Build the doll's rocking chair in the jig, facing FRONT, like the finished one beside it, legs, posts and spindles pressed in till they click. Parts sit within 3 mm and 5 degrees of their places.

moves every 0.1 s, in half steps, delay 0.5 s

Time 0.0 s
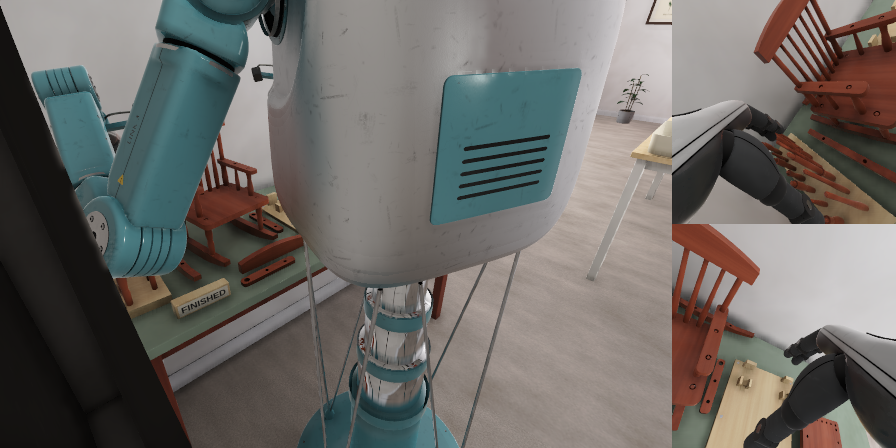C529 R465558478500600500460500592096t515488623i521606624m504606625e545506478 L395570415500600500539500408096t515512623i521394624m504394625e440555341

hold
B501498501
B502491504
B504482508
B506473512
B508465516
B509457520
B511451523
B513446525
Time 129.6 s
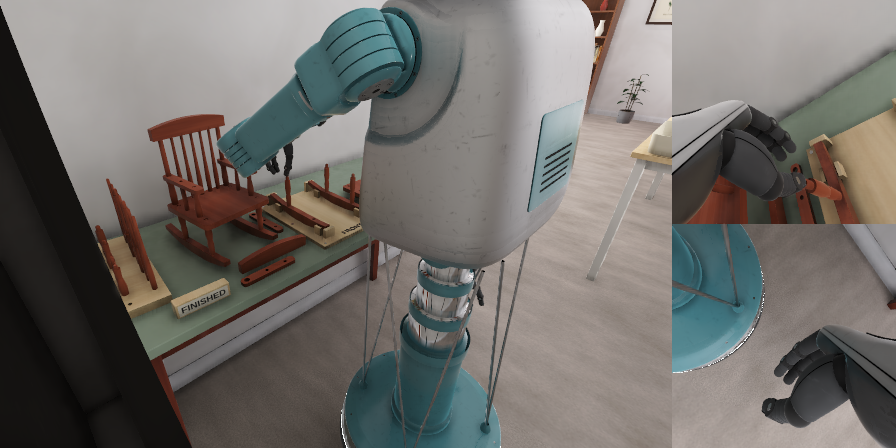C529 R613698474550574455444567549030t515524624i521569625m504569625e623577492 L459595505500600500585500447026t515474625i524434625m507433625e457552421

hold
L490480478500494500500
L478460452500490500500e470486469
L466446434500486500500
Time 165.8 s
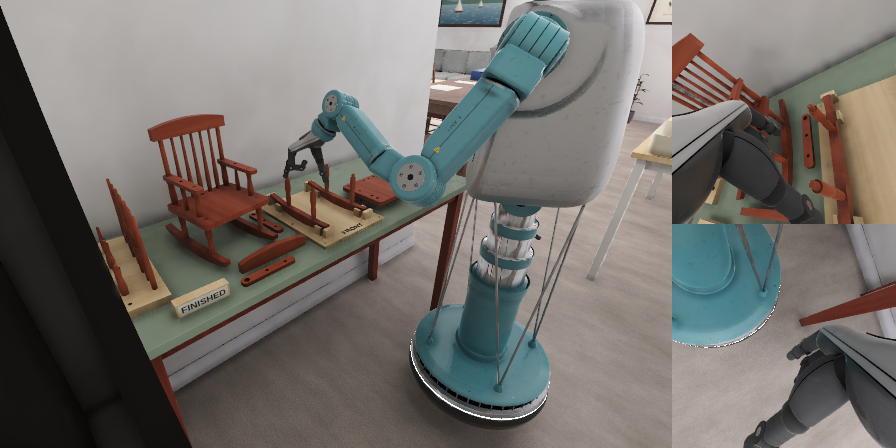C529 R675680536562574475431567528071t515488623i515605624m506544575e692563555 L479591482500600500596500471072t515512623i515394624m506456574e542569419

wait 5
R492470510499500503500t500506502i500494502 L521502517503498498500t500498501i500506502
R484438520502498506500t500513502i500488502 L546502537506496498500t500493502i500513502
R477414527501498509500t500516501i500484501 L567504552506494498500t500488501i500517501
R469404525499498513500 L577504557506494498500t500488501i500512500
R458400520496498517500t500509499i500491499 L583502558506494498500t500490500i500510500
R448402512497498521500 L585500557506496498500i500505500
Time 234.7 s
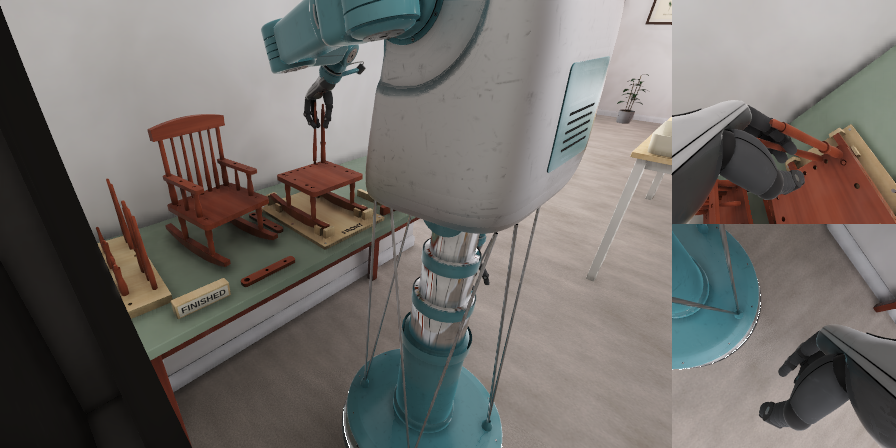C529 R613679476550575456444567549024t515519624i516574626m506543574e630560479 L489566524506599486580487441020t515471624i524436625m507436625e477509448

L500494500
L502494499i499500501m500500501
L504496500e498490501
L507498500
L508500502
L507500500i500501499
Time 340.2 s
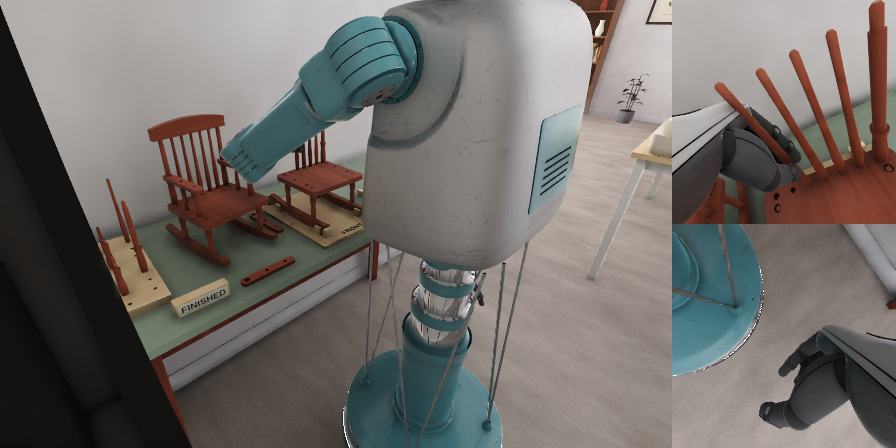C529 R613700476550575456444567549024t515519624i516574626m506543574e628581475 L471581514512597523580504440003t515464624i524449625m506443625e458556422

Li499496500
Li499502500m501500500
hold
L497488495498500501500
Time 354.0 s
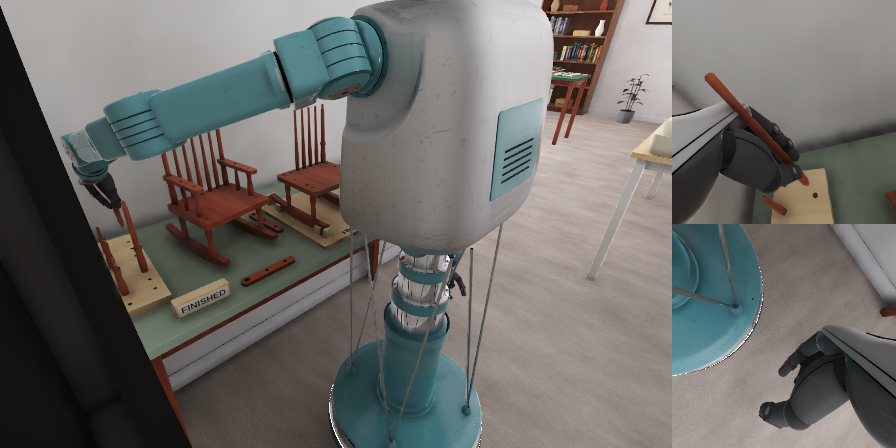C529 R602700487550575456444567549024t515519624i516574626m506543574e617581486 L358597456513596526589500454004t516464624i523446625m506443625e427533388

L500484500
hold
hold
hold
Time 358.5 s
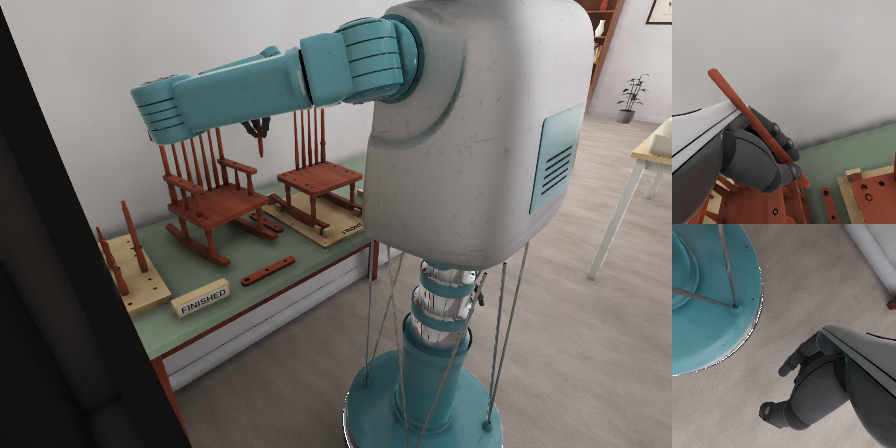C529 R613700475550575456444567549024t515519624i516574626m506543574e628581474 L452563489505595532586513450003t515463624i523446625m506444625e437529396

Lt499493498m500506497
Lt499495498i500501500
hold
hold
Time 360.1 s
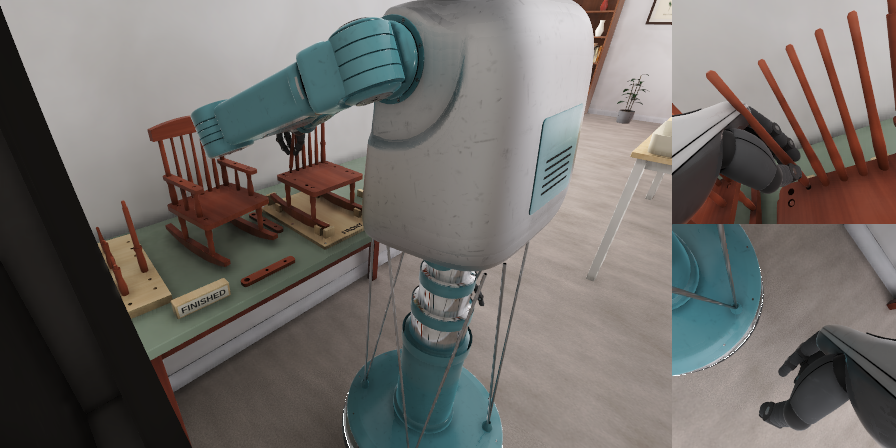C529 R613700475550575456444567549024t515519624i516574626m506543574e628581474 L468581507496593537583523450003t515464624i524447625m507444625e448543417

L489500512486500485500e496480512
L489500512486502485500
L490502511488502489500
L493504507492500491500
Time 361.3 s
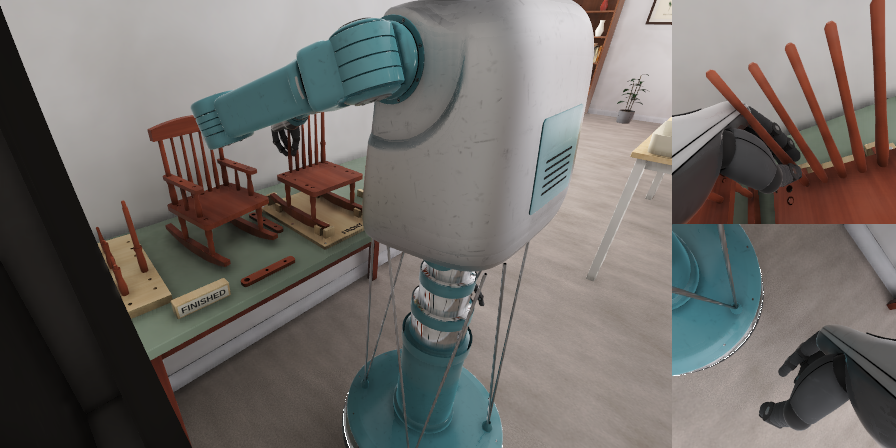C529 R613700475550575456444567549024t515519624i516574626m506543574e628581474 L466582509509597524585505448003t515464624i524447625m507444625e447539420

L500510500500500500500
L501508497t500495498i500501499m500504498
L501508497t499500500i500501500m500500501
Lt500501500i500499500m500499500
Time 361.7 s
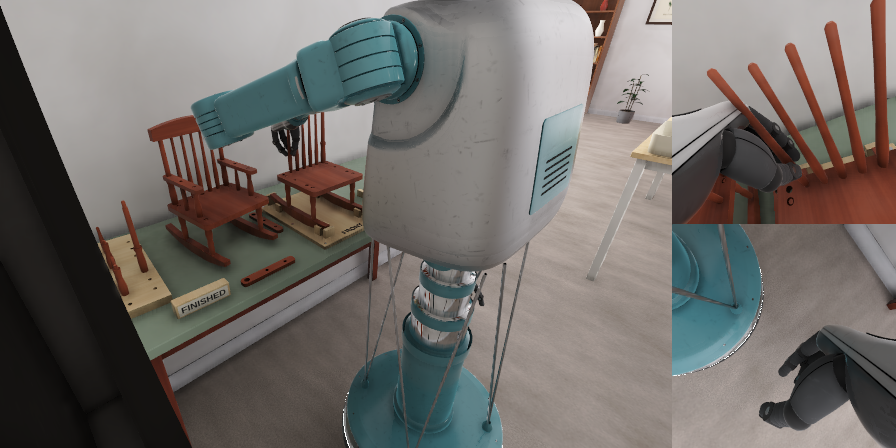C529 R613700475550575456444567549024t515519624i516574626m506543574e628581474 L466583510509597524585505448003t516463624i524447625m506444625e447539420

Lt500502500i500498500m500498500
Lt500502500i500497500m500498500
Lt500503500i500497500m500497500
Lt499508500i500490500m500492500
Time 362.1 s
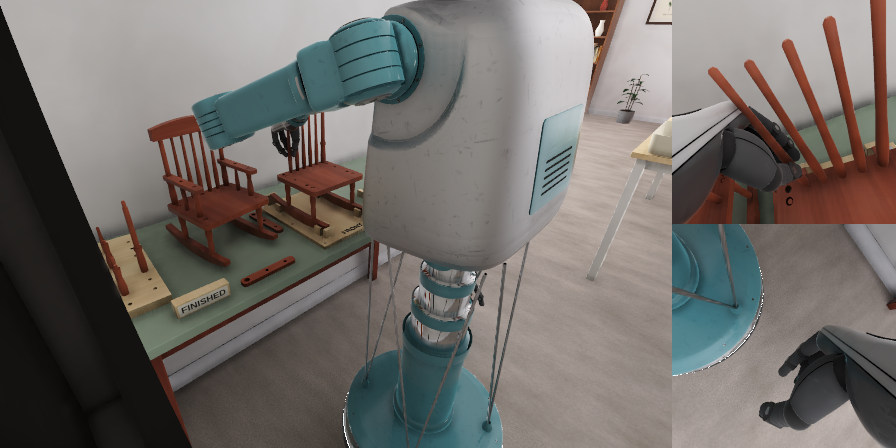C529 R613700475550575456444567549024t515519624i516574626m506543574e628581474 L466583510509597524585505448003t516463624i524446625m506444625e448539420

Lt499506500
hold
Lt500502500
L496490493498500501500t500501500
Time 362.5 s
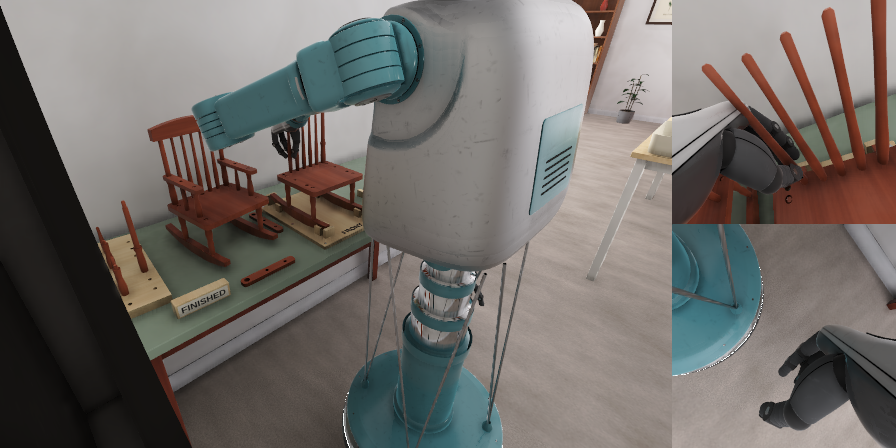C529 R613700475550575456444567549024t515519624i516574626m506543574e628581474 L466584509509597524585505448007t516465624i524444625m506442625e448540420

L492472481497500502500
L488452474492500503500
L483436473486500504500
L479418483483498506500e486442511
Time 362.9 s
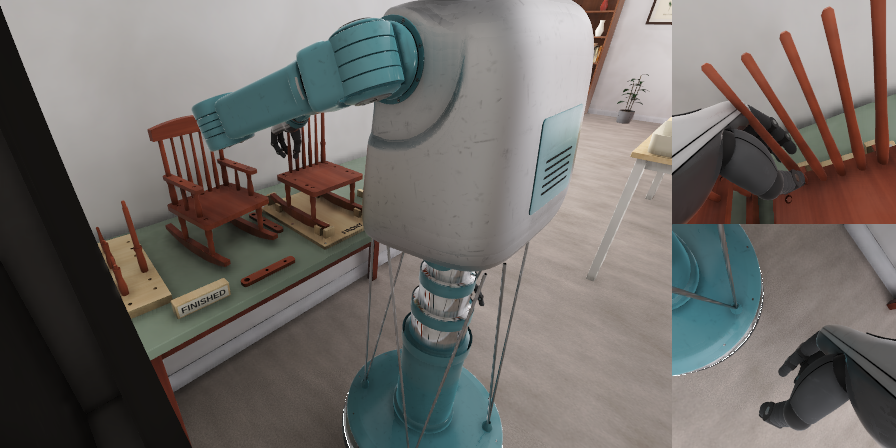C529 R613700475550575456444567549024t515519624i516574626m506543574e628581474 L466584509509597524585505448022t515472624i524435625m506434625e448540420

L481400496483498506500e494430528
L489394512481500508500e507426543
L501398523480500506500
L510414530483500506500
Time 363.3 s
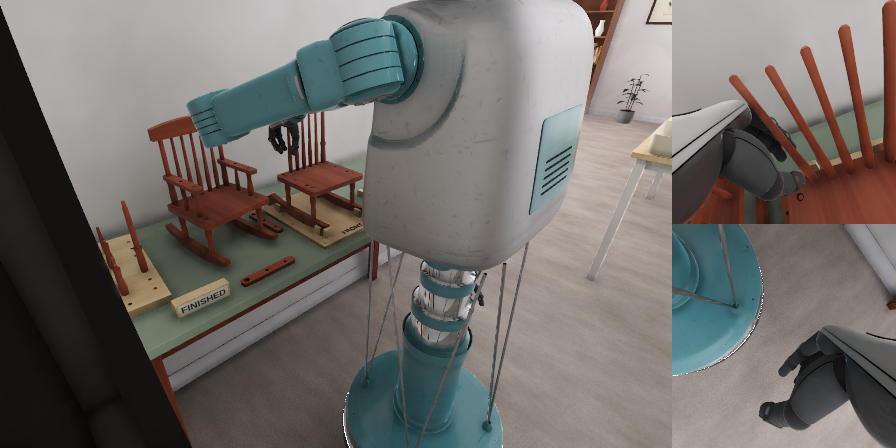C529 R613700475550575456444567549024t515519624i516574626m506543574e628581474 L465579506508597521585504447024t515473624i524434625m506434625e446537418

L510438537491500504500
L506464532497500502500
L501484516498500501500
hold
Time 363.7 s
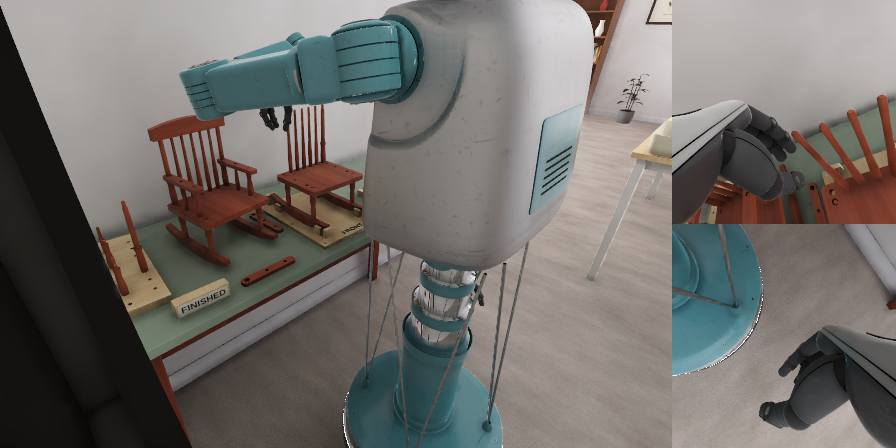C529 R613700475550575456444567549024t515519624i516574626m506543574e628581474 L460559504503600509585502448024t515473624i524434625m506434625e445524423

hold
hold
hold
L499512506
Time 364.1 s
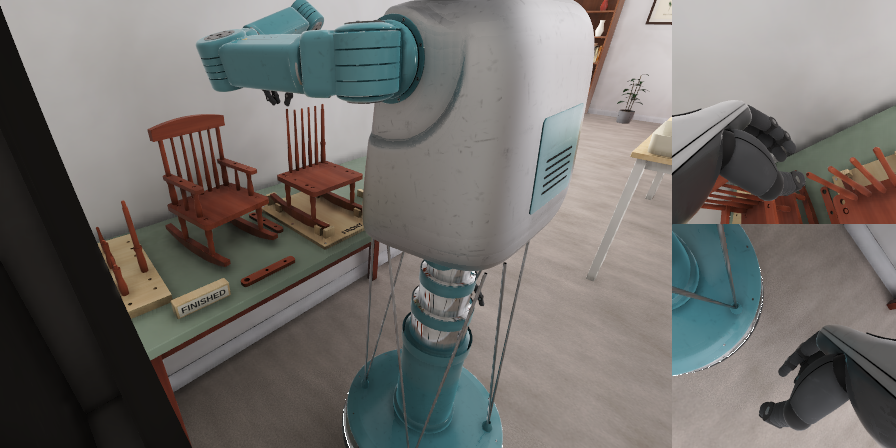C529 R613700475550575456444567549024t515519624i516574626m506543574e628581474 L462546511500600501585500448024t515473624i524434625m506434625e450514434

L498522508
L499522506
L498514501
L500510500
L500510500
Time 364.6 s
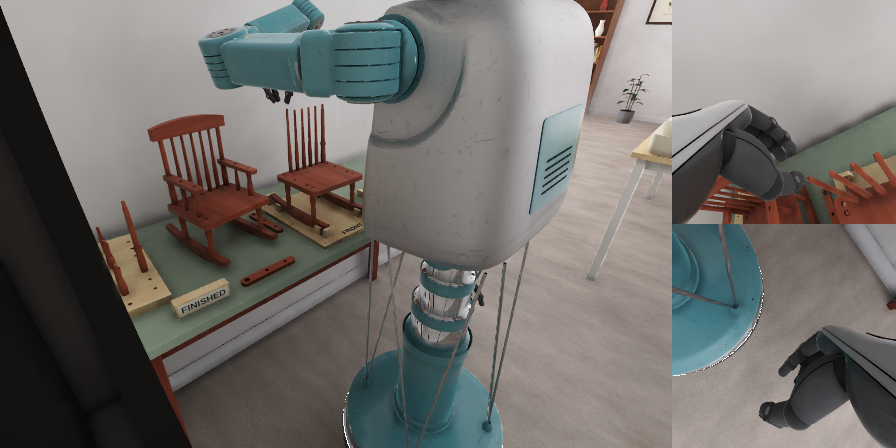C529 R613700475550575456444567549024t515519624i516574626m506543574e628581474 L462545511500600500585500448024t515473624i524434625m506434625e451514434

L500514500
L498516501
L498518501t500502501
L500522500t500503501
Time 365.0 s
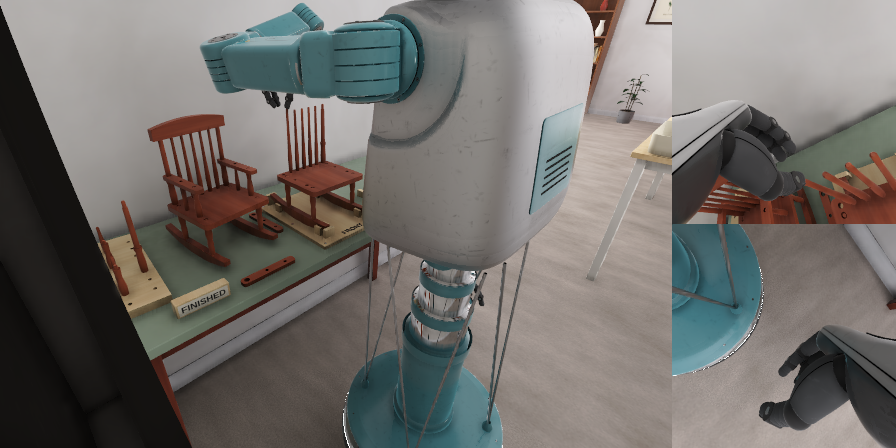C529 R613700475550575456444567549024t515519624i516574626m506543574e628581474 L462549512500600500585500448024t515472624i524434625m506434625e451516434

L500524500t500504501
L500522500t500505501
L500520500t500506502
Lt500507502
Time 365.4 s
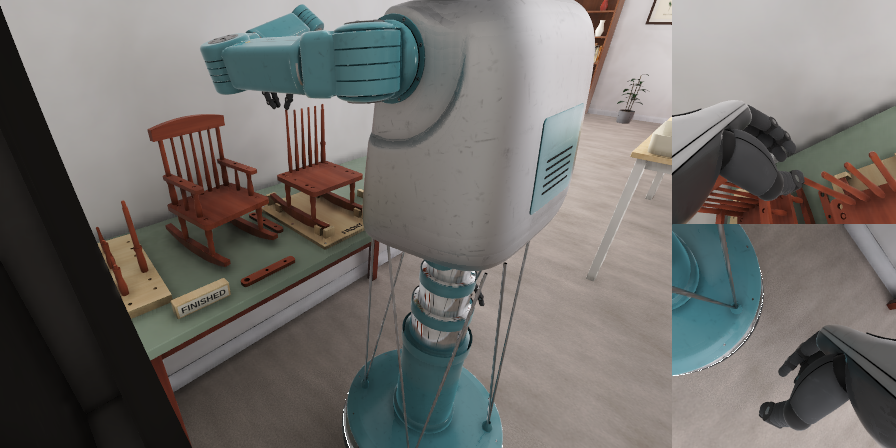C529 R613700475550575456444567549024t515519624i516574626m506543574e628581474 L461549512500600501585501448022t515470624i524434625m506434625e451516434

Lt500508502
hold
Lt500509502
L499516498
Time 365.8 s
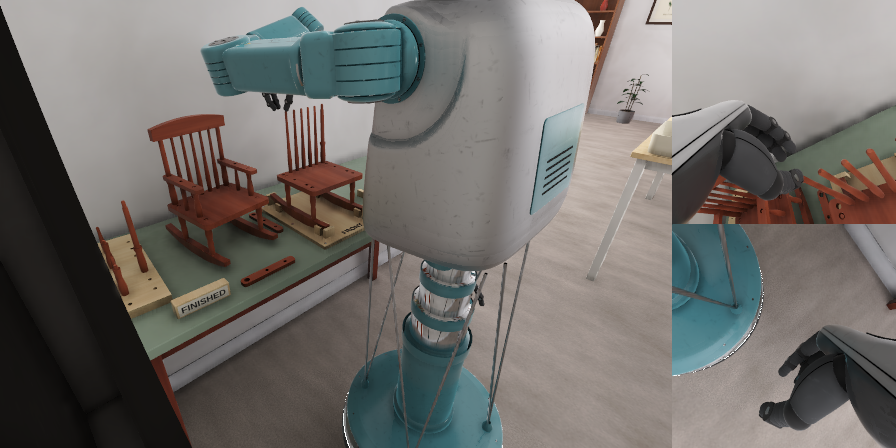C529 R613700475550575456444566549024t515519624i516574626m506543574e628581474 L462551513500600501585501448020t515469623i524434625m506434625e451517434

L499510498t500509502
L499502498
L500494500
L502482499t501503501e498484501
L502472499500500500500t501500500e499478503
L500474500t500495499
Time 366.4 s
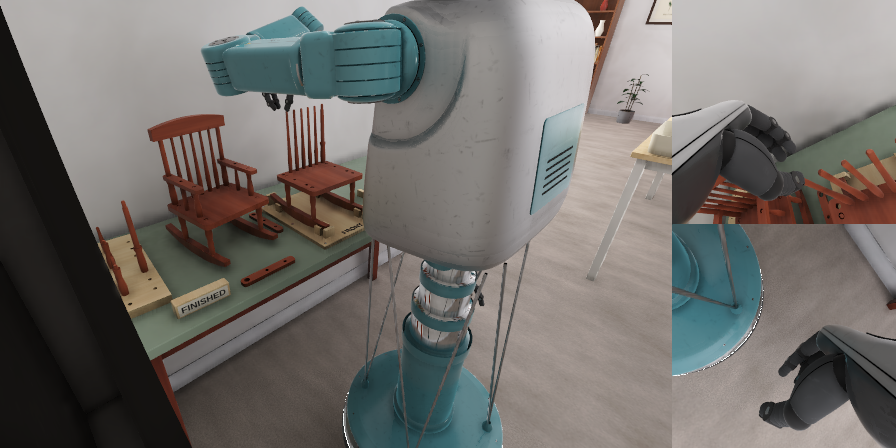C529 R613700475550575456444566549024t515519624i516574626m506543574e628581474 L462550513500600501585500448024t515473624i524434625m506434625e451517434

Lt500494498
Lt500495499
L500500500
hold
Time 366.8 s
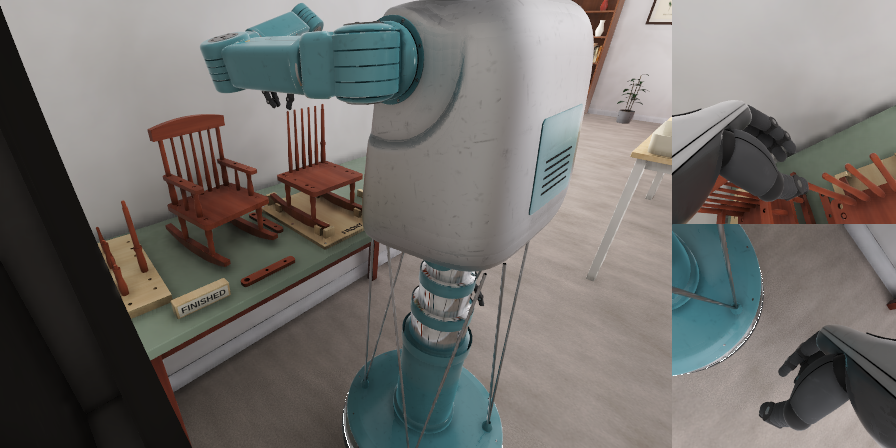C529 R613700475550575456444567549024t515519624i516574626m506543574e628581474 L462548512500600500585500448030t515479626i524434625m506434625e451516435

L495498496t500502500i500497500m500497500
L476496477
L453494454m500498500
L438494433502500499500
L430496421503500498500
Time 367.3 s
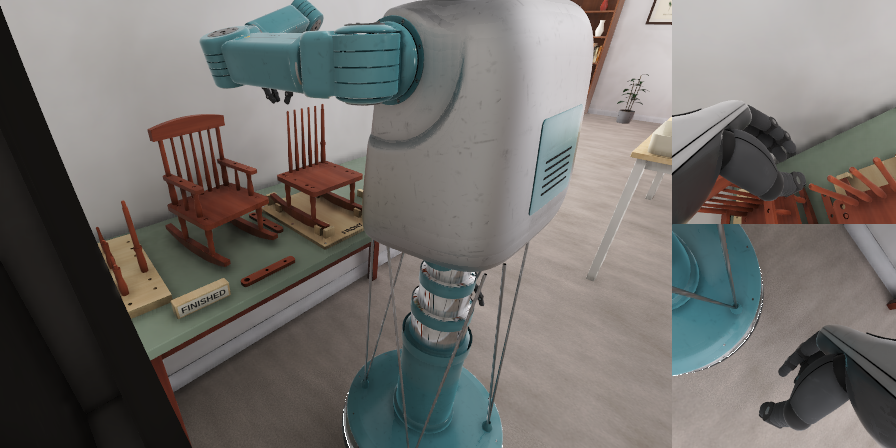C529 R613700475550575456444567549024t515519624i516574626m506543574e628581474 L461545513500600500585500448024t515473624i524434625m506434625e451513435

L428502415503498498500e455506401
L429510413505498497500e461508392
L437522410508496495500
L443534408511496491500
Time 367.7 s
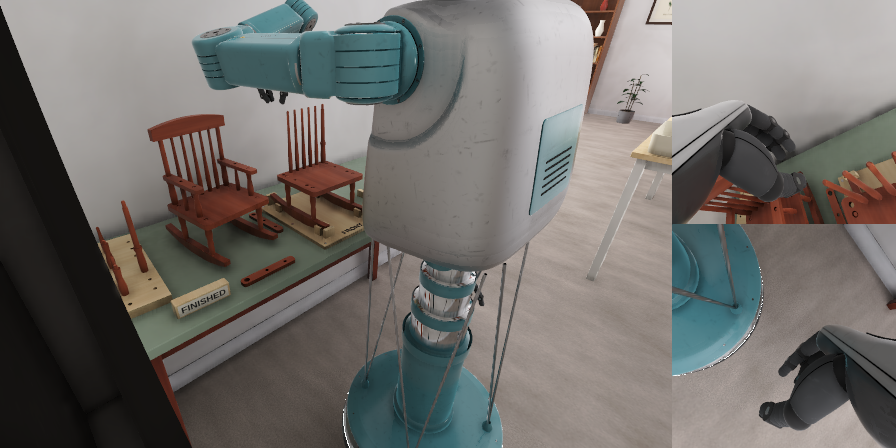C529 R613700475550575456444567549024t515519624i516574626m506543574e628581474 L457545508500600500585500448028t515475624i524432625m506431625e447514430

L449542407513496491500
L452542407513496491500
L449530407512496492500
L440516408510496493500e520488377
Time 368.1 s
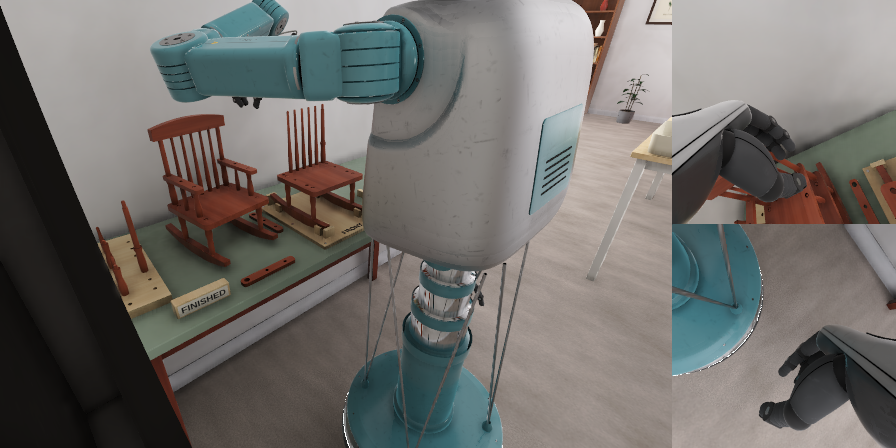C529 R613700475550575456444567549024t515519624i516574626m506543574e628581474 L442545491501600504586501448029t515475624i524431625m506431625e438516409

L434500409508496495500e526476390
L431490411507496496500
L428492415
L425500417503498498500
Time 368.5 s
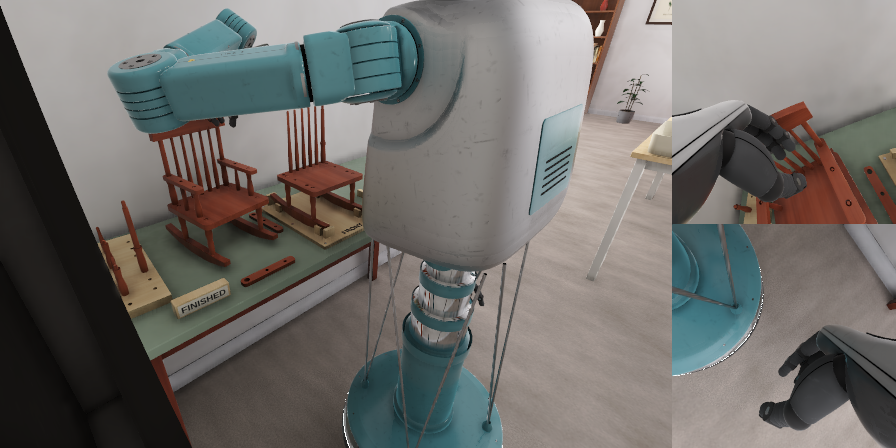C529 R613700475550575456444567549024t515519624i516574626m506543574e628581474 L431553472507599513587500451029t515475624i524431625m506431625e435522382

L423512421
L422524424503500501500
L423538429503500501500
L425548432
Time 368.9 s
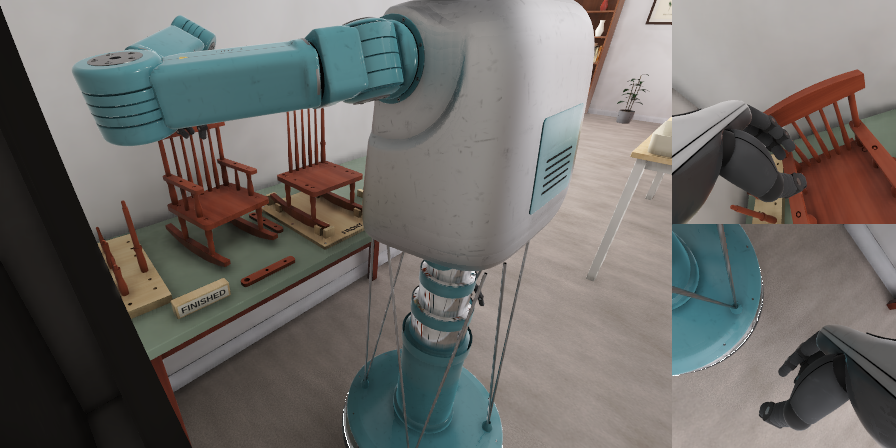C529 R613700475550575456444567549024t515519624i516574626m506543574e628581474 L418554453511597520588500453029t515475624i524431625m506431625e440518359

L430560440502498499500
L438572445
L452586455
L463598465502498499500
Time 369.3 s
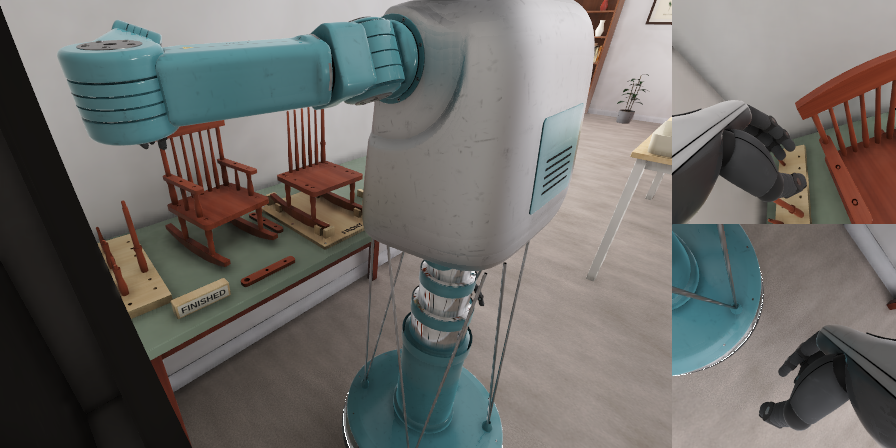C529 R613700475550575456444567549024t515519624i516574626m506543574e628581474 L401556436512597522589500454029t515475624i524431625m506431625e446515347

L478606476
L489610483503500501500
L499610491503500501500
L504608495e492534524
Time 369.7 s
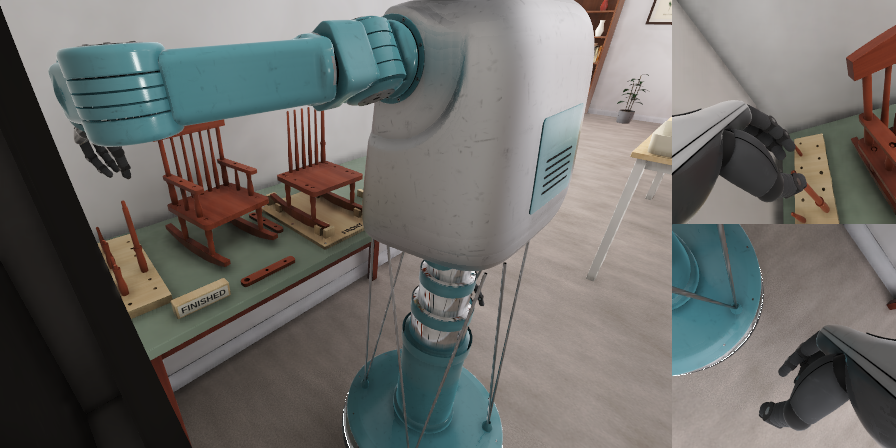C529 R613700475550575456444567549024t515519624i516574626m506543574e628581474 L387568423512596523589500454029t515475624i524431625m506431625e448515344

L507594500
L508572502501498502500
L507542500
L502514499500500500500
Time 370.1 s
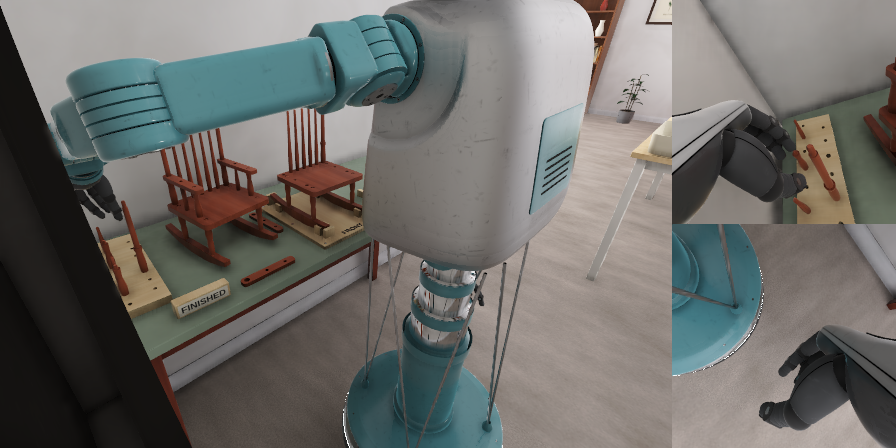C529 R613700475550575456444567549024t515519624i516574626m506543574e628581474 L381590418513596525589500454029t515475624i524431625m506431625e446521347

L500502500
hold
hold
L507512515
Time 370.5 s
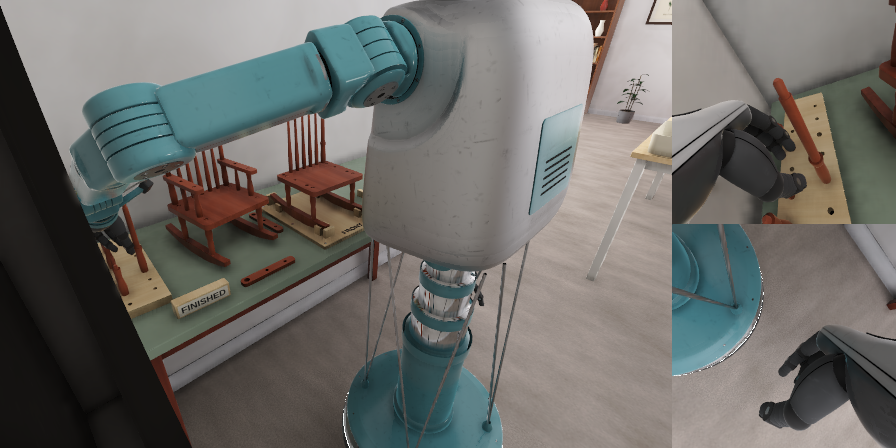C529 R613700475550575456444567549024t515519624i516574626m506543574e628581474 L383609417513596526589500455029t515475624i524431625m506431625e445528352

L515524526
L515532531
L513530527
L508520516
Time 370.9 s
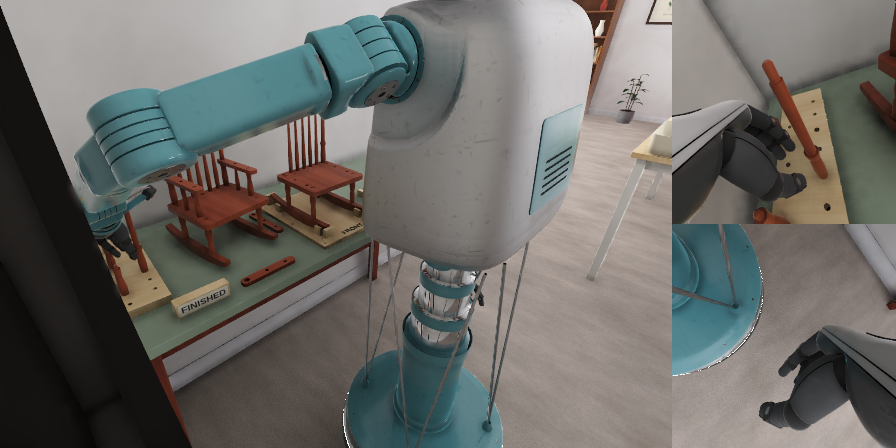C529 R613700475550575456444567549024t515519624i516574626m506543574e628581474 L383611417513596526589500455029t515475624i524431625m506431625e445529353

hold
hold
L500500500t500497500i500501500m500502500
Lt500494500i500503500m500505500
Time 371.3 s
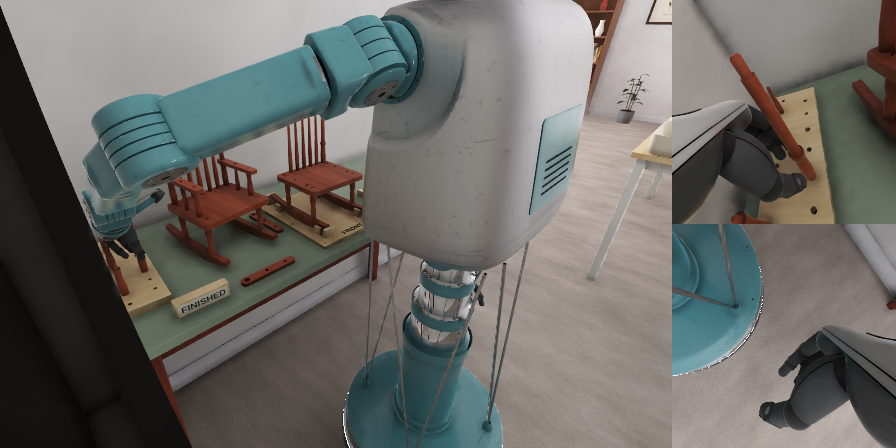C529 R613700475550575456444567549024t515519624i516574626m506543574e628581474 L385615422513596526589500455029t515475624i524431625m506431625e444531355

hold
Lt500495500i500503501m500505500
Lt500496500i500503501m500505500
Lt500496500i500504500m500505500
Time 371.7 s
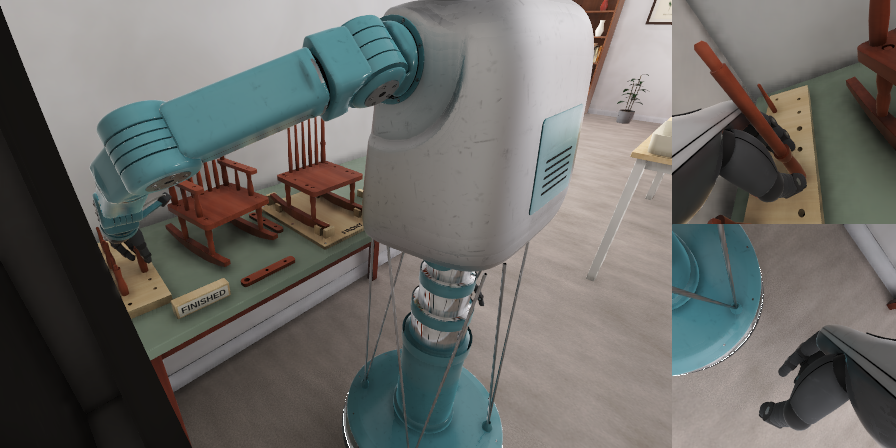C529 R613700475550575456444567549024t515519624i516574626m506543574e628581474 L386618424513596526589500455029t515475624i524431625m506431625e444533357

Lt500496500i500506500m500505500
Lt500496500i500506500m500505500
Lt499500500i500506500m500499500
Li500507499m500499499
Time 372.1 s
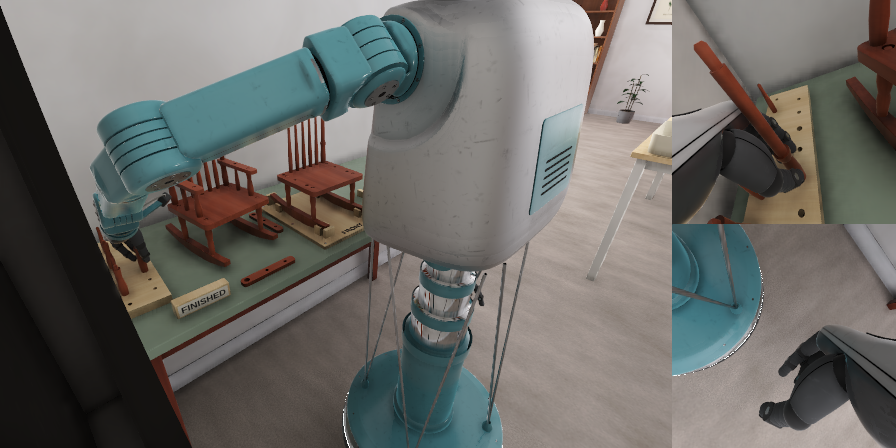C529 R613700475550575456444567549024t515519624i516574626m506543574e628581474 L386618424513596526589500455018t516469624i524434626m506437625e444533357

Lt500497499i500502499m500502499
Lt501492498i499502499m500505499
Lt501489497i499502499m500506499
Lm500504498
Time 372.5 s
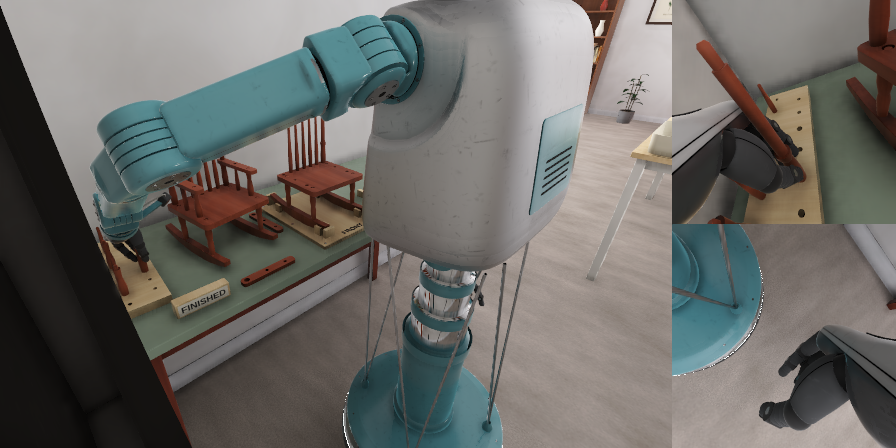C529 R613700475550575456444567549024t515519624i516574626m506543574e628581474 L386618424513596526589500455010t516466625i524441626m506441626e444533357

hold
Li499504499m500505498
hold
hold
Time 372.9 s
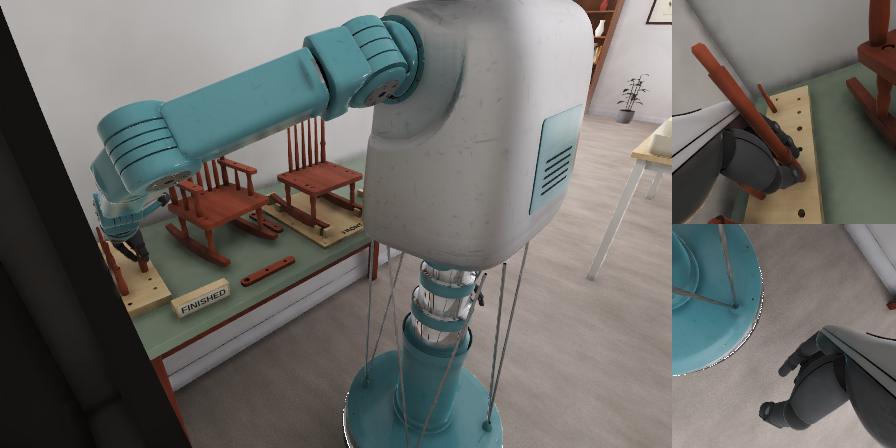C529 R613700475550575456444567549024t515519624i516574626m506543574e628581474 L386618424513596526589500455009t515466625i524443625m506441626e444533357

L500476500
L501448502501502502500
L504418502503506505500
L508400505503510505500t501490497
L514390510503510505500i499505498m499506497
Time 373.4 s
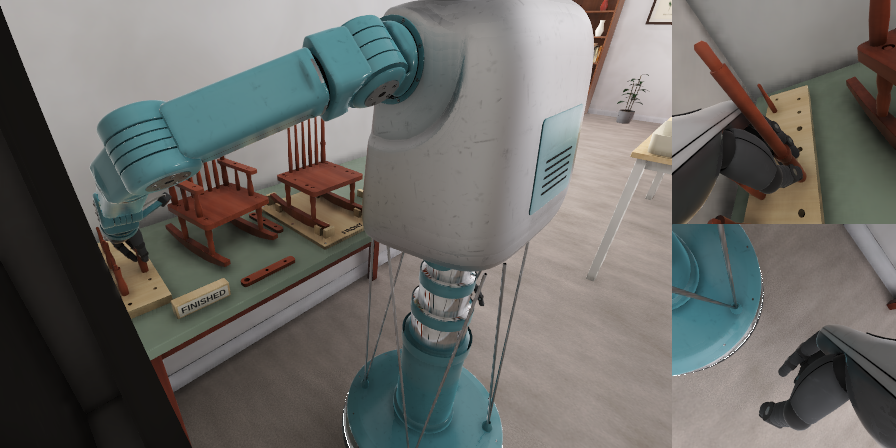C529 R613700475550575456444567549024t515519624i516574626m506543574e628581474 L386618424513596526589500455008t515465625i524443626m507441626e444533357

L519388519504512507500t501489497
L526392526504512507500
L535398532503510505500
L546406542503508505500
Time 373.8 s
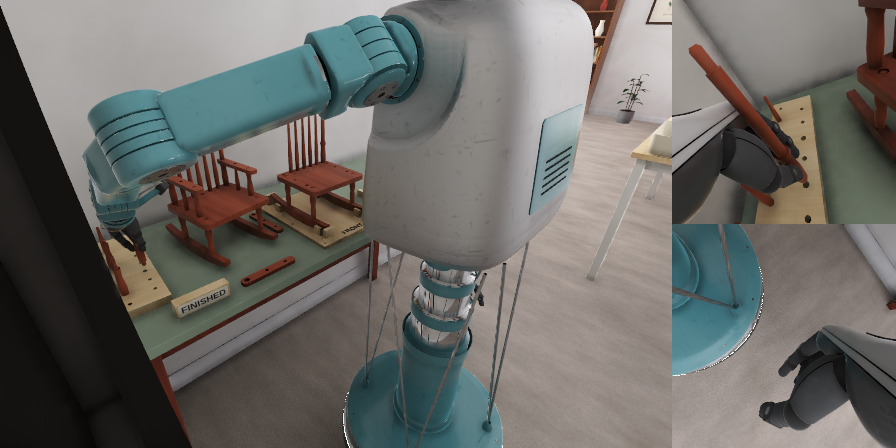C529 R613700475550575456444567549024t515519624i516574626m506543574e628581474 L386608424512596527588502453008t515465625i524443626m507441626e445528353

L554414551503508505500
L561424558504508502500
L566434565504506502500
L572446568501504502500
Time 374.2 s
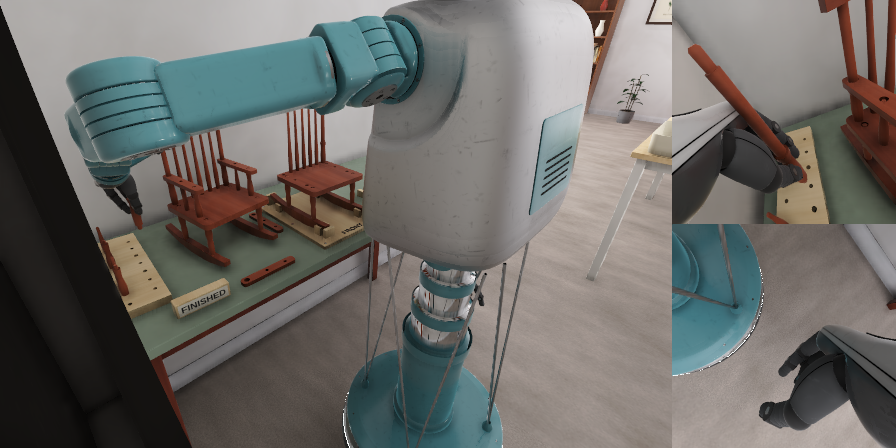C529 R613700475550575456444567549024t515519624i516574626m506543574e628581474 L390585427509595528584508447008t516465625i524443625m506442625e447519346

L579458570501504502500
L583474573e475512542
L585486576
L583496577500502500500
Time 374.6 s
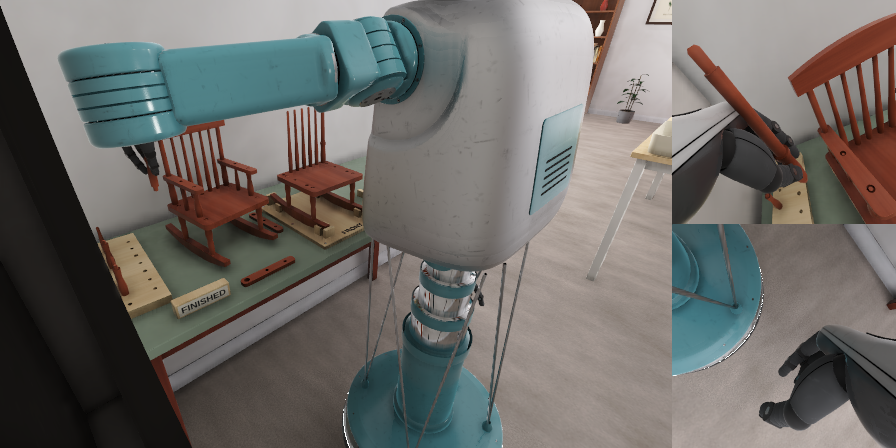C529 R613700475550575456444567549024t515519624i516574626m506543574e628581474 L401567437507595530581512442008t516465625i524443625m506442625e449515343

L583504577500504500500
L582510578
L581516581
L578524583503502501500e485538602
